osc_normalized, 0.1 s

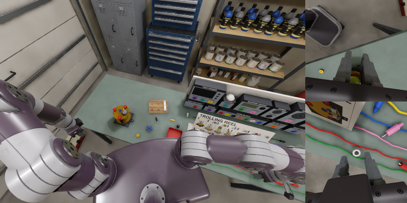R -129 -653 57, 0 -1 -100, 4 -100 1, 36. L 303 339 241, 0 1 -100, 87 50 1, 22. Base. Camera 7 -17 899, 53 -12 -84, -22 -98 0

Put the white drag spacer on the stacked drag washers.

[-0.002, -0.005, -0.075, 0.000, 0.000, 0.000, 0.23, 0.000, 0.000, 0.000, 0.000, 0.000, 0.000, 0.54, 0.000, 0.000, 0.000]
